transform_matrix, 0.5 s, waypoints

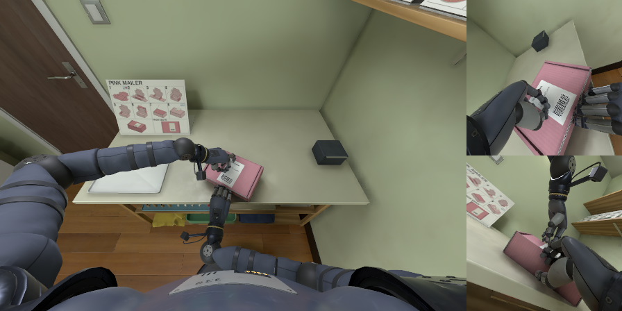R 411 58 819, 82 -12 -56, 55 -8 83, 24, tips 15 29 125, 22 73 126, 5 64 125, -12 58 120, -27 66 109. L 484 46 885, 5 -5 -100, -43 90 -7, 23, tips 14 -46 119, 22 -55 124, -12 -113 124, -13 -57 121, -28 -59 109. Base. Head 0 52. Camera 123 1 1448, 62 0 -79, 0 -100 0
right matrix: 0.143 0.553 0.821 0.411 0.990 -0.082 -0.117 0.058 0.003 0.829 -0.559 0.819; gripper: 0.024; thumb: 0.015 0.029 0.125; index: 0.022 0.073 0.126; middle: 0.005 0.064 0.125; ring: -0.012 0.058 0.120; little: -0.027 0.066 0.109
left matrix: -0.904 -0.425 0.048 0.484 -0.428 0.903 -0.050 0.046 -0.022 -0.066 -0.998 0.885; gripper: 0.023; thumb: 0.014 -0.046 0.119; index: 0.022 -0.055 0.124; middle: -0.012 -0.113 0.124; ring: -0.013 -0.057 0.121; little: -0.028 -0.059 0.109
base: 0.000 0.000 0.000
head: -0.001 0.907

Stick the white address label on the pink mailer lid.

right matrix: 0.129 0.570 0.811 0.424 0.992 -0.078 -0.103 0.053 0.005 0.818 -0.575 0.818; gripper: 0.022; index: 0.021 0.065 0.125; middle: 0.004 0.067 0.126; ring: -0.013 0.066 0.122; little: -0.028 0.066 0.109
left matrix: -0.924 -0.381 0.021 0.554 -0.381 0.923 -0.051 0.026 0.000 -0.056 -0.998 0.875; gripper: 0.000; thumb: 0.017 -0.047 0.117; index: 0.021 -0.053 0.122; middle: 0.004 -0.058 0.123; ring: -0.013 -0.062 0.121; little: -0.028 -0.064 0.109
head: -0.016 0.900
